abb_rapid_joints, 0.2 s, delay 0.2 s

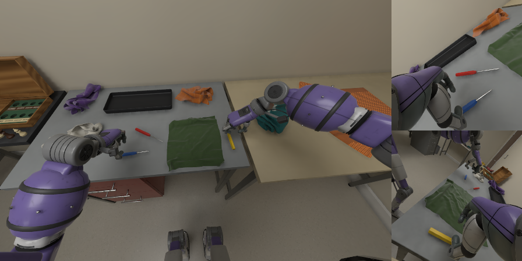R joints 75 57 -69 92 104 -62 -68, 448 -200 866, 0 0 -100, 0 100 0, 17, tips 16 24 106, 17 69 107, 6 43 73, -10 40 65. L joints 14 29 2 127 21 -81 17, 413 264 866, 0 -1 -100, -100 -3 0, 21, tips 17 -21 106, 17 -71 107, 6 -43 74, -10 -40 66. Torso joints 465. Base. Head -5 55. Camera 142 -6 1342, 57 -5 -82, -9 -100 0
T_ROB_R: MoveAbsJ [74.6,56.7,-69.3,92.3,104.3,-61.8,-67.9], vmax, fine, tool0;
T_ROB_R: g_MoveTo 17.3;
T_ROB_R: Set_thumb [16.3,24.1,105.8];
T_ROB_R: Set_index [17.1,69.2,106.7];
T_ROB_R: Set_middle [6.0,43.5,73.4];
T_ROB_R: Set_ring [-10.0,40.3,65.1];
T_ROB_L: MoveAbsJ [14.4,28.6,2.0,127.5,21.2,-80.9,17.2], vmax, fine, tool0;
T_ROB_L: g_MoveTo 20.8;
T_ROB_L: Set_thumb [16.6,-21.4,106.0];
T_ROB_L: Set_index [17.1,-71.0,107.1];
T_ROB_L: Set_middle [6.1,-43.5,74.0];
T_ROB_L: Set_ring [-10.0,-40.4,65.7];
Set_torso [465.1];
Set_base [0.0,0.0,0.0];
Set_head [-4.9,54.9];

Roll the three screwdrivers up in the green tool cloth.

T_ROB_R: MoveAbsJ [74.9,54.9,-69.3,89.6,104.7,-63.5,-70.6], vmax, fine, tool0;
T_ROB_R: g_MoveTo 14.5;
T_ROB_R: Set_thumb [16.7,24.7,106.2];
T_ROB_R: Set_index [17.0,68.1,107.7];
T_ROB_R: Set_middle [6.0,42.9,74.3];
T_ROB_R: Set_ring [-10.0,40.6,64.9];
T_ROB_L: MoveAbsJ [14.2,28.4,2.5,126.4,20.6,-80.0,17.6], vmax, fine, tool0;
T_ROB_L: g_MoveTo 13.3;
T_ROB_L: Set_thumb [17.1,-27.3,105.3];
T_ROB_L: Set_index [18.0,-65.2,106.4];
T_ROB_L: Set_middle [5.8,-43.7,73.3];
T_ROB_L: Set_ring [-10.0,-39.9,65.2];
